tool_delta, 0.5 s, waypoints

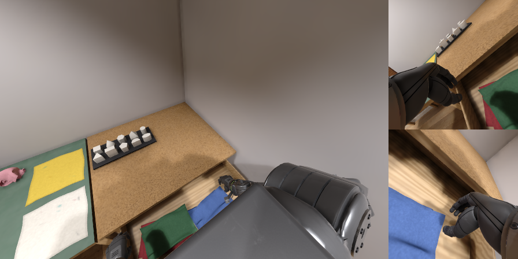R 167 773 278, 1 100 -2, -42 2 91, 33, tips 12 16 104, 18 62 106, 3 62 105, -11 63 102, -23 64 92. L -255 666 28, -9 99 15, 54 17 -82, 22, tips 12 -22 105, 18 -56 105, 3 -57 105, -11 -57 102, -23 -59 92. Base. Camera 1497, 0 72 69, 100 0 0

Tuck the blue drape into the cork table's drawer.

R500522514541512550501t500499500i500500500r500500500l500500500 L500500500500500500501t500500500i500500500m500500500r500501500l500500500 B500500500
